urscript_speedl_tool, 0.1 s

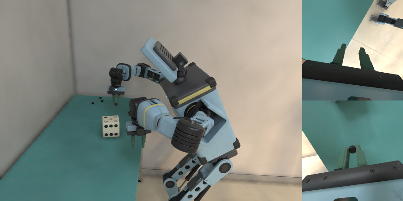R -205 658 1494, -1 100 0, -100 -1 2, 18. L -31 642 969, 1 100 0, 97 -1 25, 36. Base. Camera 786, 2 39 92, 100 -5 0

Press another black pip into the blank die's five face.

speedl(in_tool([0.227, -0.023, -0.009, 0.00, 0.00, 0.00]), a=5) # right
rq_move(232) # right
speedl(in_tool([0.000, 0.000, 0.000, 0.00, 0.00, 0.00]), a=5) # left
rq_move(172) # left
set_base([0.000, 0.000, 0.00])
